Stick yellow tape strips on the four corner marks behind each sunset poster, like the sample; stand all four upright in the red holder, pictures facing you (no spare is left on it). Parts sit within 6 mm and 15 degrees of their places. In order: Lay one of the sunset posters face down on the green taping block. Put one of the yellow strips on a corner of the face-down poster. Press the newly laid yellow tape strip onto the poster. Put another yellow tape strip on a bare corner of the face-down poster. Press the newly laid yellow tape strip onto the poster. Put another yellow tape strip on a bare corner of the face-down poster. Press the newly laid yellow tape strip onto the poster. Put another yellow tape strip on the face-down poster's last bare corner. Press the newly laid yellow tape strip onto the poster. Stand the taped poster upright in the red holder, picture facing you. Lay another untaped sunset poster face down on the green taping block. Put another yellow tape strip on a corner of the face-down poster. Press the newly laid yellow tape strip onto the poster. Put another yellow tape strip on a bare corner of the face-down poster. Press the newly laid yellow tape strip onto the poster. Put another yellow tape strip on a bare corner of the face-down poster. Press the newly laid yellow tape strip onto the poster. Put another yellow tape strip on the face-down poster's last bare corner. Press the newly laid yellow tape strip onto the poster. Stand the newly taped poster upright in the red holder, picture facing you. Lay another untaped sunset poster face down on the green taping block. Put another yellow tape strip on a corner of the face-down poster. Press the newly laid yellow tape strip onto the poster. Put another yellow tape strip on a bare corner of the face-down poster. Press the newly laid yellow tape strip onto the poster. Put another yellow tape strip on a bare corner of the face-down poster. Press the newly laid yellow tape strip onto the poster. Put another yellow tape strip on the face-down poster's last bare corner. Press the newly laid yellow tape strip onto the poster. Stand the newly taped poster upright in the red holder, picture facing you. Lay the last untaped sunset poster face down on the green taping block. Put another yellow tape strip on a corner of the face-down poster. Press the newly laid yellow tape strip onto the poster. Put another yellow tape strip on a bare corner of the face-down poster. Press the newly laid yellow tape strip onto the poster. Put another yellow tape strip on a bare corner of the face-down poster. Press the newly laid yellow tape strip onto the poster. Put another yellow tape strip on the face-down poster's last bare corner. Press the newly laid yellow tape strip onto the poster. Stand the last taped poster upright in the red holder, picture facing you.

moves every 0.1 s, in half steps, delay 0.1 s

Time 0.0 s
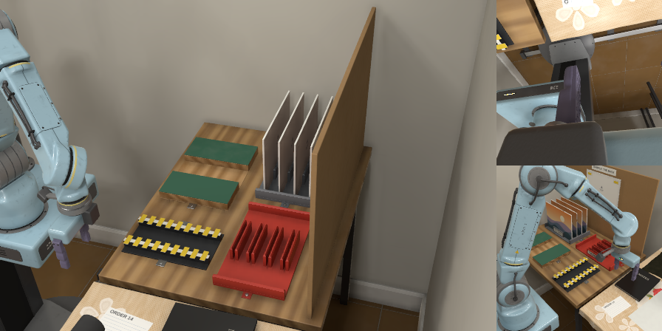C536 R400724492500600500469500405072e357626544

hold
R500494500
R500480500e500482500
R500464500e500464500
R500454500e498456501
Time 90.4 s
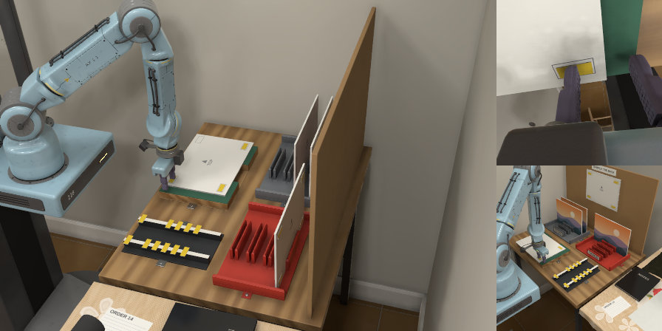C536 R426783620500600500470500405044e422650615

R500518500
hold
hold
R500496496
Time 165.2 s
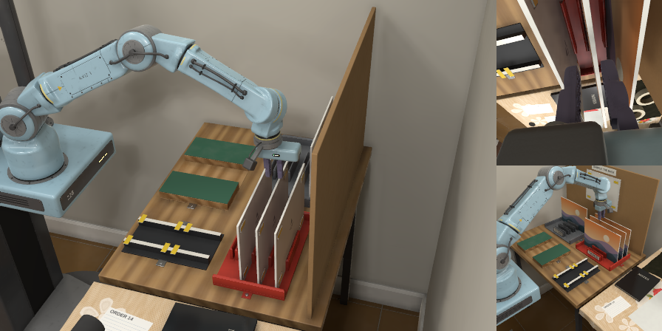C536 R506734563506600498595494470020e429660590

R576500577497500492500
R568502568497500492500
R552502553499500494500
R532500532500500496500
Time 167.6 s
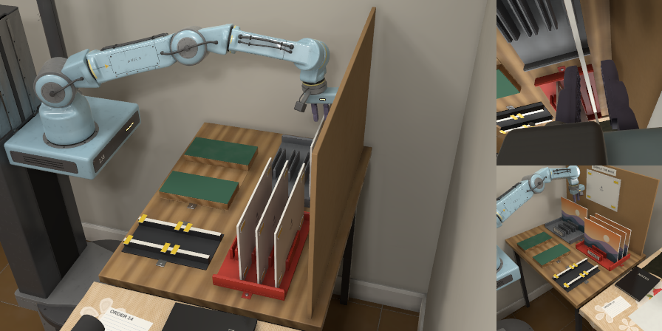C536 R537734623512599496594487469020e450679636

hold
R502524503501500502500
R504546507
R508552505499500503500
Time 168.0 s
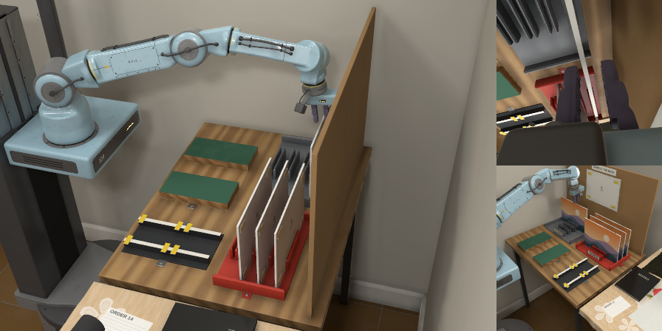C536 R538739624512599496594488469020e451682636

R508540502
R503524498
hold
hold
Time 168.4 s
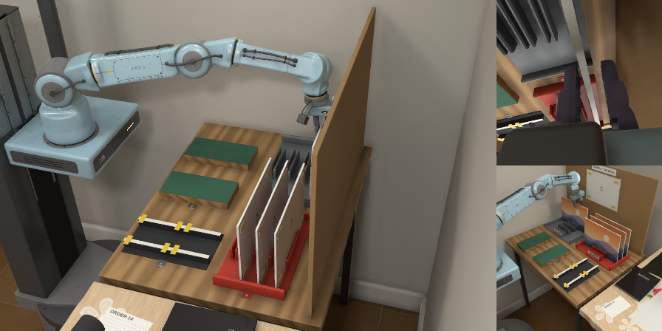C536 R538744624511599496595488470020e452688635

R501500502502500499480
hold
hold
hold
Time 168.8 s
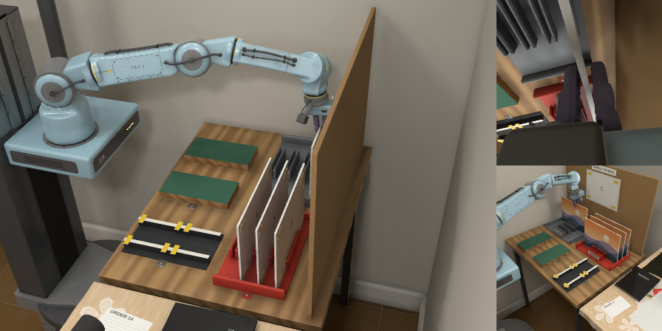C536 R538745624511599497594488469007e452687635

hold
hold
R503498498
R502486499499498498500
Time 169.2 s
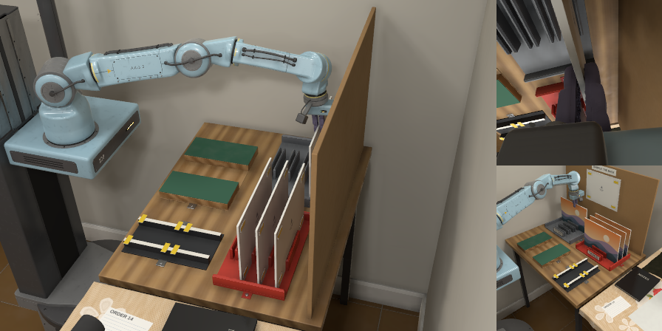C536 R537744624509600498595491469005e452688635

R500472500499498498500
R494462501499500498500
R490462504499500498500
R489460505498500497500
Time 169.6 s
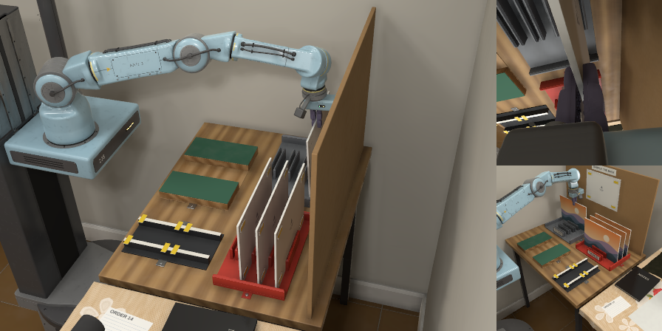C536 R535738625508600498595492469004e451681636

R489464505498500497500
R476474508498500497500
R464486511499500494500
R453490515499500494500
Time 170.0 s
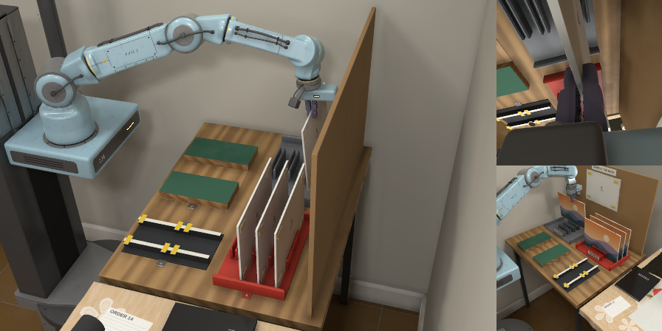C536 R530732626511599497595488470004e445665641

R442494517497500495500
R437500520497500495500
R428498524499500494500e449424532
R415498527497500492500e441422534
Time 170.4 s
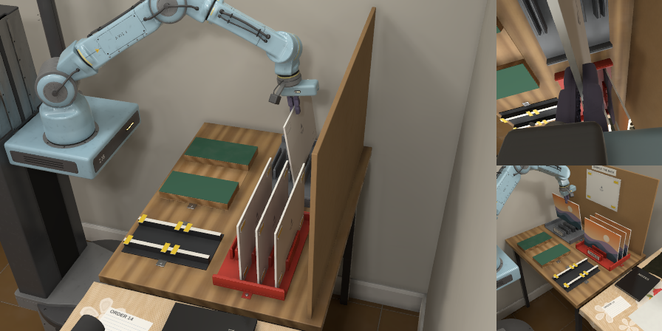C536 R517732631516599495594483470004e435648647

R405498529497500492500e435422531
R403498530497500492500
R411498528497500492500
R427498522497500495500
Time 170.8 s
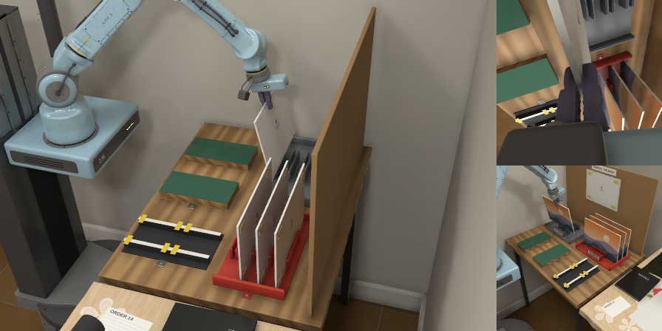C536 R496731637523597493592476471004e421632653

R450500515498500497500
R478500507
R496500500
hold
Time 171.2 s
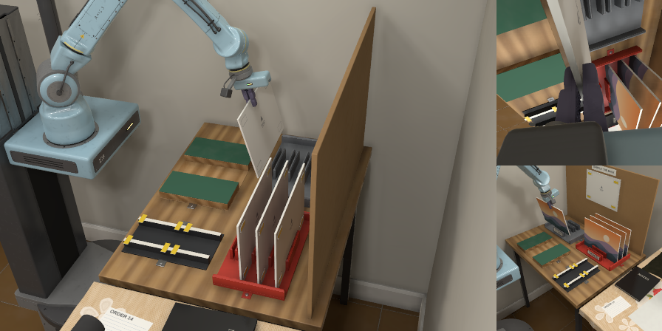C536 R489731639525596492592474471004e416628655

hold
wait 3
R501500497
hold
R500500500
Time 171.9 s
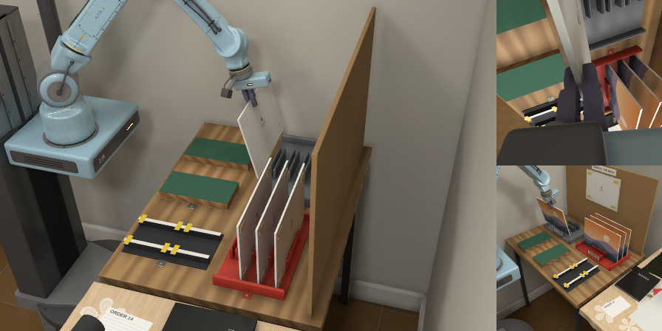C536 R490731639525597492592474471004e416628654

hold
B500499500
B500494500
B501482500
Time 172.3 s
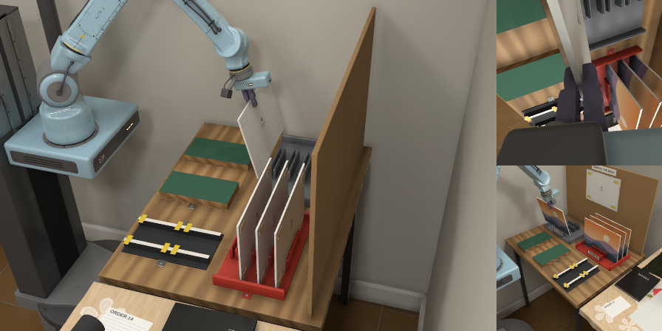C536 R489731639525597492592474471004e416628653

B501468500
B500455500
B500447500
B500444500
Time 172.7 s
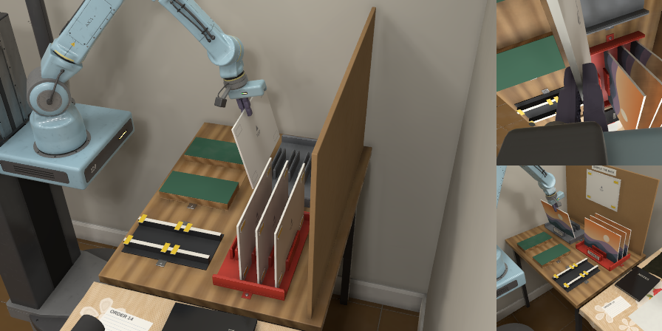C536 R484731621525597492592474471004e411628637

B500445500
B500451500
B500460500
B501472499
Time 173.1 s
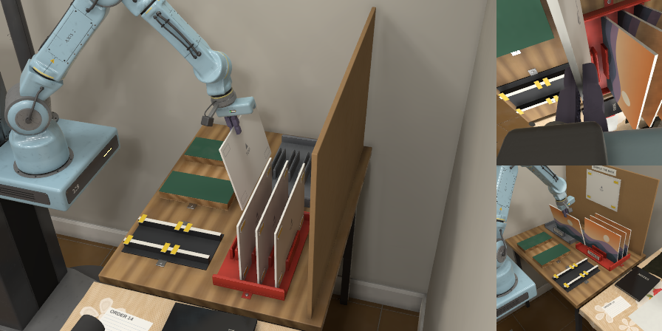C536 R477731600525597492592474471004e404628616

B501485499
hold
hold
hold
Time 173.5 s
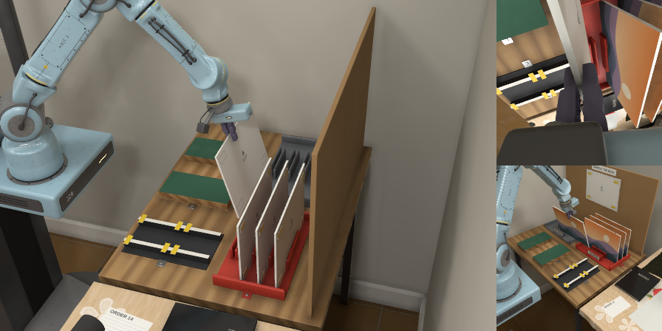C536 R476731597525597492592474471004e403628612

hold
hold
hold
R488504519497500492500
R476508541495500484500
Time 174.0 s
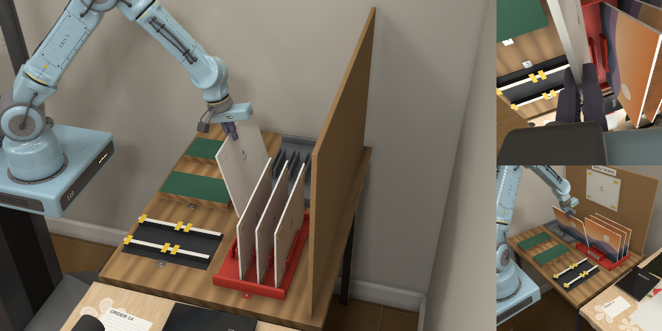C536 R476731597525596492592473471004e402628613

R467510564491500475500
R463514576491500470500
R456518580490500469500
R456522573490500469500
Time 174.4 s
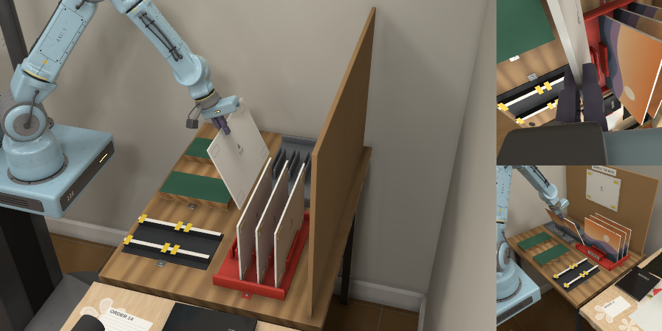C536 R468734611544589486585454473004e393626630

R457526567490500469500
R456532565489500467500
R456536561489500464500e458558617
R454542555489500464500
